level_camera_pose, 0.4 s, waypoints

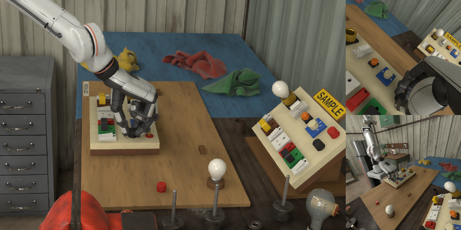R -70 679 1403, -1 100 1, 94 0 35, 7, tips 21 50 176, 35 77 178, 7 79 177, -14 60 80, -31 60 72. Base. Camera 755, 2 41 91, 100 -6 0
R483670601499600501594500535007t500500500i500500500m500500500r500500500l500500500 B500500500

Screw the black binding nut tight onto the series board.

R483670601500600500600500507000t504535486i495482492m500485492l501499501
